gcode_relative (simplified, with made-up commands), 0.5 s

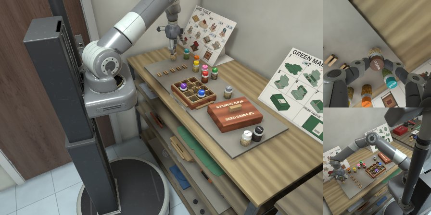R 510 514 950, 6 10 -99, 53 84 11, 26, tips 0 -26 175, 30 118 163, 0 23 177, -30 118 162. Base. Camera 81 -791 1633, 19 73 -65, 96 -27 -3

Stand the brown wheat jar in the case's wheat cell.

G91 G1 X5.5 Y-53.3 Z71.3 A0.0 B0.0 C0.0 S11.2
M100 (thumb) 0.0 1.6 0.8
M100 (index) 0.0 -12.2 8.3
M100 (middle) 0.0 -1.2 0.5
M100 (ring) 0.0 -12.2 8.3
